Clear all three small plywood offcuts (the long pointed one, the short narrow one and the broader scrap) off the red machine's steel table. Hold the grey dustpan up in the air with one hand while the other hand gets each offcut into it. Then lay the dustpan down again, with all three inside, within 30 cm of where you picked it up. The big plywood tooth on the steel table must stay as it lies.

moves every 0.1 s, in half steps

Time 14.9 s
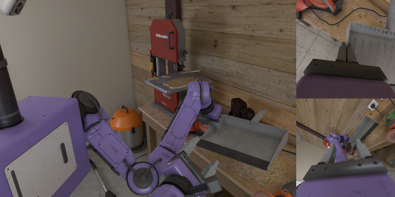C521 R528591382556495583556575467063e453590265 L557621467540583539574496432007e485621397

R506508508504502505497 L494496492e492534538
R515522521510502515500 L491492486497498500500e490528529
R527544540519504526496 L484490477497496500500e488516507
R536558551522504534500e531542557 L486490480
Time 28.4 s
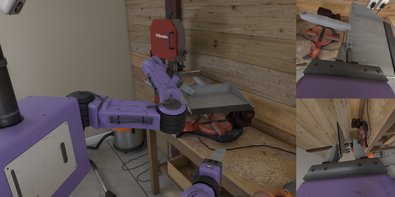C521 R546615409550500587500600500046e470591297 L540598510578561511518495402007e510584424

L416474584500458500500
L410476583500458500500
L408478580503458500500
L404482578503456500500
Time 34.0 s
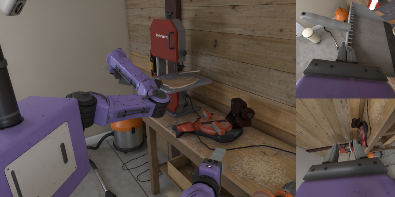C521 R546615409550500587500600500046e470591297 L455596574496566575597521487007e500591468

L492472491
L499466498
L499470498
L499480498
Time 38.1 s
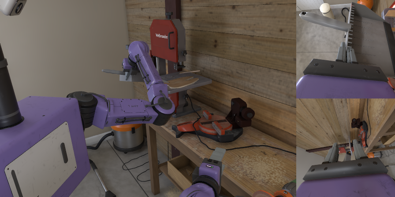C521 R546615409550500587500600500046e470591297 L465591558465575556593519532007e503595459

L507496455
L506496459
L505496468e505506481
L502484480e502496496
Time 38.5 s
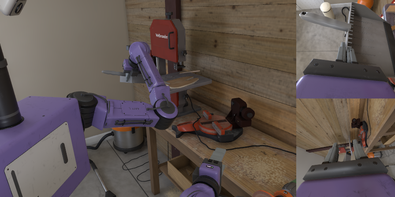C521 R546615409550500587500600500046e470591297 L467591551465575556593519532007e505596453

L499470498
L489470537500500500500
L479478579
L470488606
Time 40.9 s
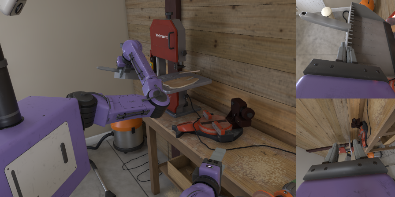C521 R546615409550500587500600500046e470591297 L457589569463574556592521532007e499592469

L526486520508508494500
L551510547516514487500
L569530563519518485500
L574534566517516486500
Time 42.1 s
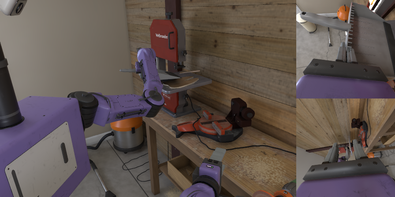C521 R546615409550500587500600500046e470591297 L484600593485567572598504517007e494594475

hold
L500496497
hold
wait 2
L512498508
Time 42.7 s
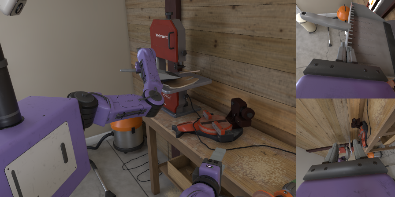C521 R546615409550500587500600500046e470591297 L484600593485567572598504517007e494594475

L528498521502502499500
L549500538
L563502546503504497500
L574504553
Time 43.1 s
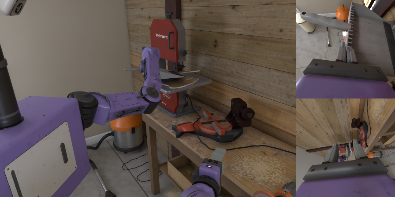C521 R546615409550500587500600500046e470591297 L491600599485567572599504517007e490591480

L574502553503504497500
L567504544
L551508531
L529516517
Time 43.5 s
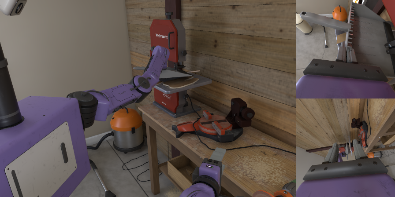C521 R546615409550500587500600500046e470591297 L504602607486567573599504516007e481582490

L513516507
L500508490
L486500473500498500500
L474496459
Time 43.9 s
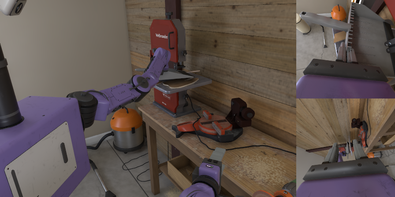C521 R546615409550500587500600500046e470591297 L504604606487567573599503515007e482584489

L467496452498496501500e541558459
L464494452498496501500
L464494452498494501500
L462496453
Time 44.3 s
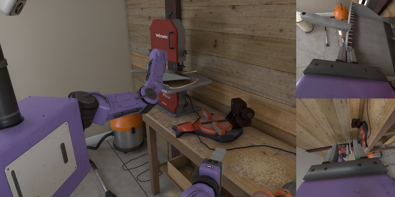C521 R546615409550500587500600500046e470591297 L498604598485568572599504517007e489593481

L464496452500494500500
L462494453498496501500
L463494455498494501500
L468494461
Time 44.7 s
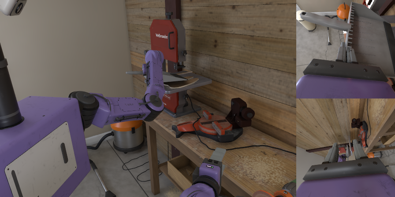C521 R546615409550500587500600500046e470591297 L492603590483568571598504519007e493598474

L475496469
L484496480
L492498491500498500500
hold
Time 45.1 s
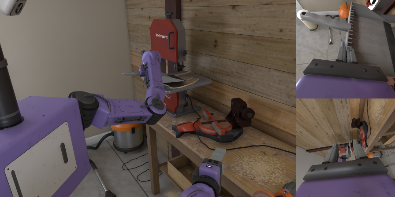C521 R546615409550500587500600500046e470591297 L488603586482568571598504520007e495600471

L499498498
L499498498498500501500
hold
hold
L497490484497496503500
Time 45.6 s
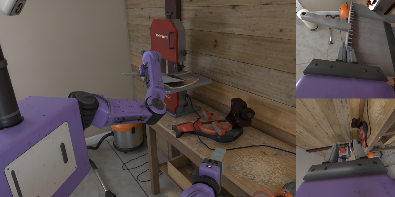C521 R546615409550500587500600500046e470591297 L488603586482568571598505521007e495600471

L494480471495494507500
L492472458492492509500
L489470455493492511500
L487470452493492511500
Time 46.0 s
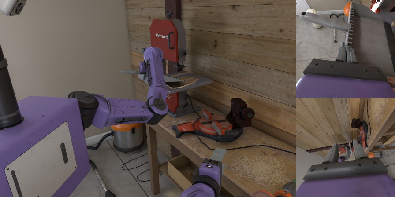C521 R546615409550500587500600500046e470591297 L487599579474570566596512525007e497599469

L487470452493492511500
L489472458493492508500
L491476466495494507500
L494484479
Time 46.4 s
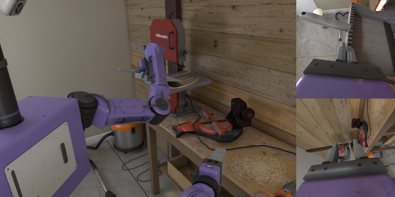C521 R546615409550500587500600500046e470591297 L485594572468571562594518528007e499598466

hold
hold
hold
L508484516502500496500
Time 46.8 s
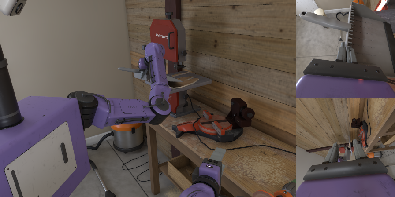C521 R546615409550500587500600500046e470591297 L485594572467571562594519528007e499597465

L516472536502500493500
L531478567504502489500
L543496591504504486500
L550516606504504486500
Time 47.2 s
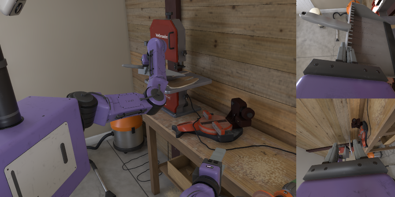C521 R546615409550500587500600500046e470591297 L491592584472573562595513528007e496591474

L548526600501504486500
L533530566502504490500
L514526527502504493500
L497516493
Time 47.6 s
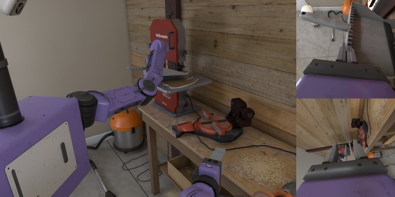C521 R546615409550500587500600500046e470591297 L496597595476574563596508526007e488585484

L486504473
L478498464
L474498459
L475498463
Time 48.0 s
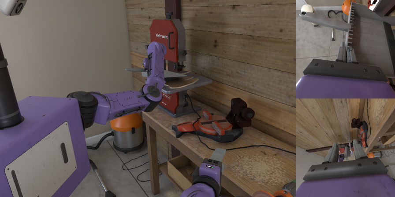C521 R546615409550500587500600500046e470591297 L492598589477574563596508526007e492589479

L479496468e515522477
L486484480
L492472491
L499474498
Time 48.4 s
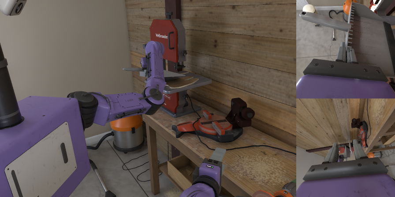C521 R546615409550500587500600500046e470591297 L490595586477574563596508526007e494591476

L500484500
hold
hold
L511498514
L524502532504500499500
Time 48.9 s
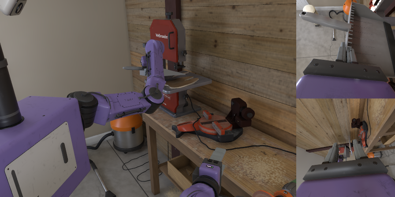C521 R546615409550500587500600500046e470591297 L491594587477574563596508526007e493590477

L532506543
L532512543
L527518530
L518520516
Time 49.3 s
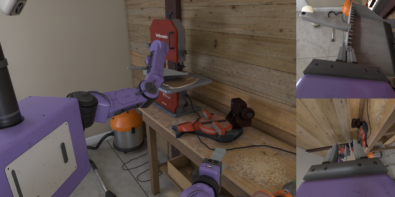C521 R546615409550500587500600500046e470591297 L496597594476573564596508527007e489586483

L503514495
L490504478
L477496465500500500500
L473494460
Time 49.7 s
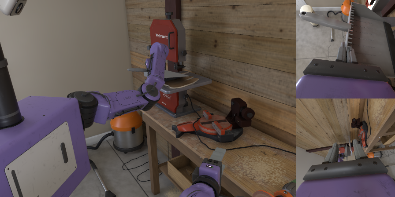C521 R546615409550500587500600500046e470591297 L495599592477573564596508526007e491589480

L474494465
L478494469
L485496481
hold
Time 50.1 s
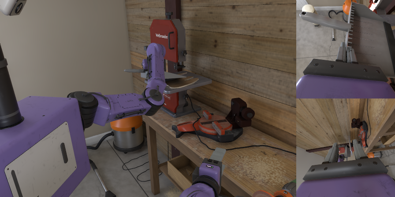C521 R546615409550500587500600500046e470591297 L491598586477574564596508526007e494592475

hold
L499496498500500500500
hold
hold
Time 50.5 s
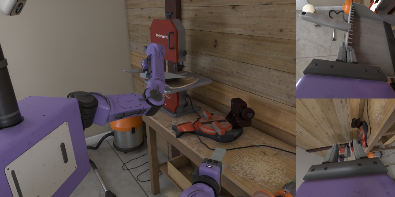C521 R546615409550500587500600500046e470591297 L491598586476574563596508526007e494592475

L509488508503504500500
L522480521505510503500
L540486543511516504500
L553500562517522505500
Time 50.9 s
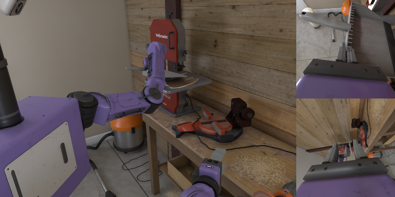C521 R546615409550500587500600500046e470591297 L494596590478572566597510522007e493591478

L563508575517526505500
L566504575513526507500
L556498563509522508500
L543496547505518506500
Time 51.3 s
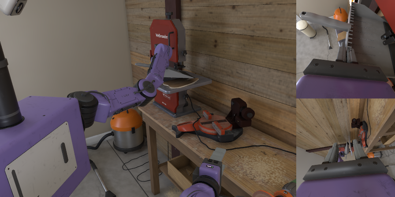C521 R546615409550500587500600500046e470591297 L506598602484566574599514509007e486584486

L524504527
L509510511503506500500
L492504493501500502500
L481490480498494504500
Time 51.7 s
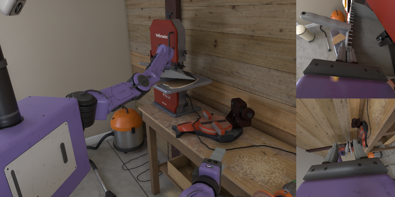C521 R546615409550500587500600500046e470591297 L508599606487565575599516504007e482581489

L469480466495490507500
L464476459493488508500
L466478461494488505500
L472484469495488504500
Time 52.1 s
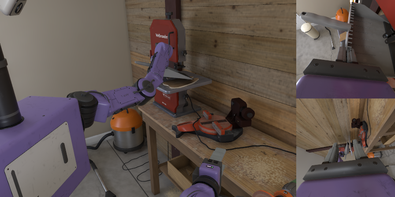C521 R546615409550500587500600500046e470591297 L503596600480567572598520509007e486585485

L482490481497492503500
hold
hold
hold
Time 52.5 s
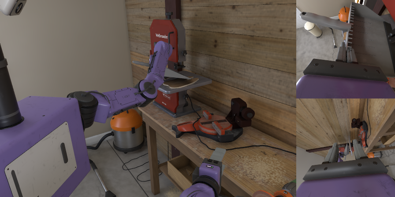C521 R546615409550500587500600500046e470591297 L500595597477567570597521512007e487586484

L485496491500498500500
L473494486
L462494479498496501500
L460494476498494501500
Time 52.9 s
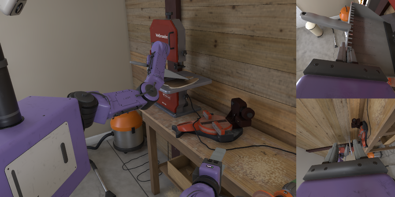C521 R546615409550500587500600500046e470591297 L496594595475568569597522513007e489589482

L461494477498494501500
L470494478
L481496487498496501500
hold
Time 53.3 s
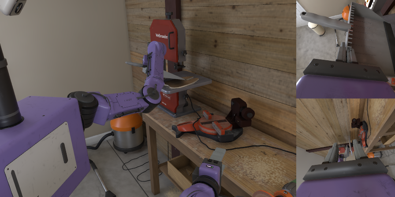C521 R546615409550500587500600500046e470591297 L491594592473568568596522515007e491591479

L497498497500498500500
L499498498e495504507
hold
L497496500498500501500
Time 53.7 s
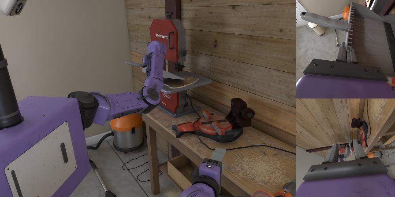C521 R546615409550500587500600500046e470591297 L491594592473568568596522516007e490592480

L499498498
L499498498
hold
L496498498
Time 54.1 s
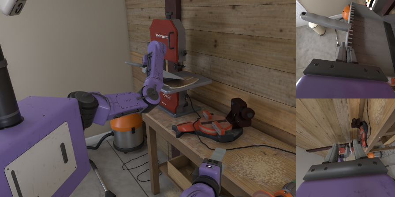C521 R546615409550500587500600500046e470591297 L491594592473568568596522516007e490592480

L489500496
L482500494
L479498494
L482498497
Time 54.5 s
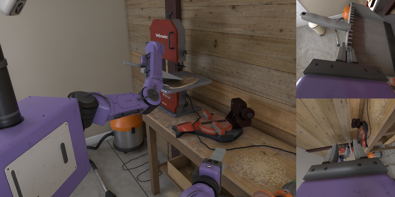C521 R546615409550500587500600500046e470591297 L488594591473568568596522515007e491592479

hold
hold
hold
L499484498
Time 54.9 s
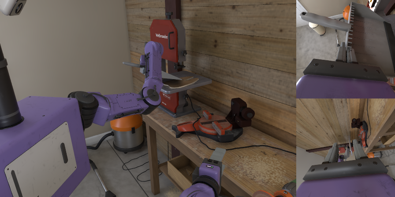C521 R546615409550500587500600500046e470591297 L487594591473568568596522515007e491593479

L495474491500498500500
L478480461506494488500
L461500423512488477500
L447512394514488473500
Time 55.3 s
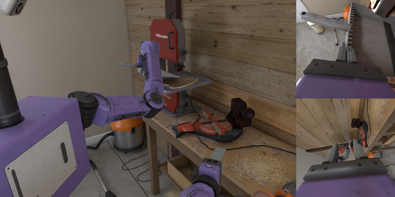C521 R546615409550500587500600500046e470591297 L483592584476568569597514520007e494595475

L445510382512494477500
L466504378509504482500
L491502378507516487500e533536398
L523500379508524491500e525536392
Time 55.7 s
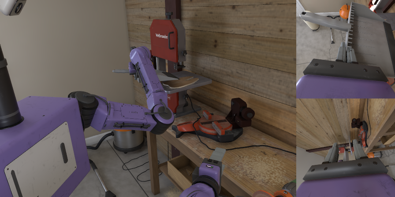C521 R546615409550500587500600500046e470591297 L478593562487566574599502515007e501603457

L545498381508530494500e519534390
L561496388509536495500
L571496401506540495500
L579496423505542496500
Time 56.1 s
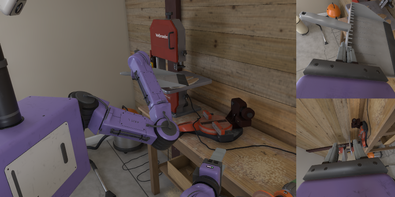C521 R546615409550500587500600500046e470591297 L489593543506563577600500492007e504608437

L586498443502542496500e503502443
L589500461500544497500
L591500470499544496500
L593498471499544496500
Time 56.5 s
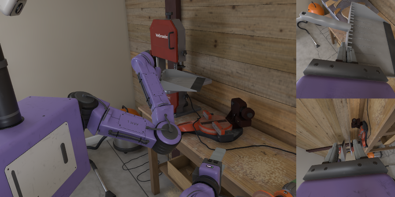C521 R546615409550500587500600500046e470591297 L505593536528563572594499465007e505607429

L591498470499542496500e503490482
L587500468501542494500
L583502466499542496500
L581504463499544496500
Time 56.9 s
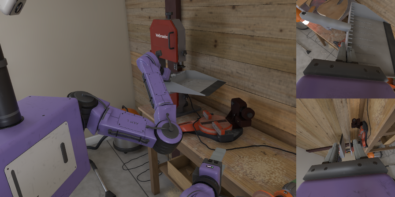C521 R546615409550500587500600500046e470591297 L521593530547563562581497441007e505605426

L578504460499544496500
L574506455499544496500e503494487
L571506450499542496500e501496489
L566508449499542496500e500498490
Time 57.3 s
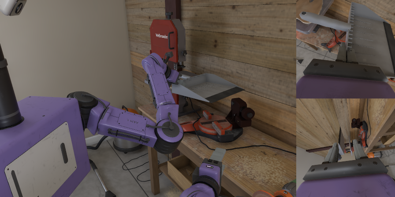C521 R546615409550500587500600500046e470591297 L534595521563563546562496421007e506603424

L565508447499542496500
L561510445497544497500
L557512441497542497500
L552514440497542497500
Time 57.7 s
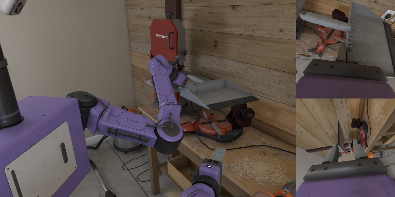C521 R546615409550500587500600500046e470591297 L545597511573563527538495408007e506601422

L549514440499542496500
L543514439499544496500
L540516439496544495500e497510500
L535520438496542495500
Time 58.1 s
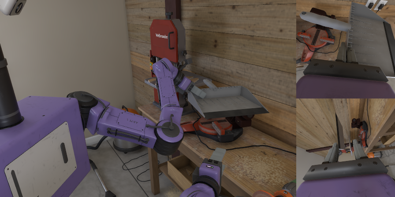C521 R546615409550500587500600500046e470591297 L553601500579562505511494401007e506602421

L532522438497542497500
L525522436497542497500
L522524435497542497500
L520524435496542498500
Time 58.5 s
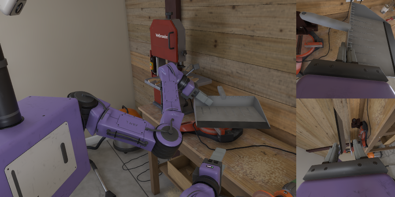C521 R546615409550500587500600500046e470591297 L558605488578560483484493402007e505605421

L518524436496542498500
L516522443497540497500e476554527
L515520449497536497500e448594560
L509518457499528498500e442594568
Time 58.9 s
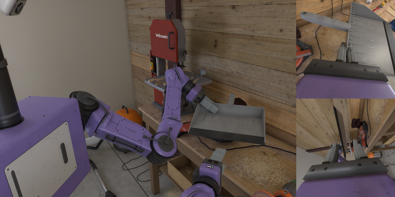C521 R546615409550500587500600500046e470591297 L562609478572560464461493408007e500615426

L504514466497522500500e452568555
L499506480e477530526
Le492510512
hold
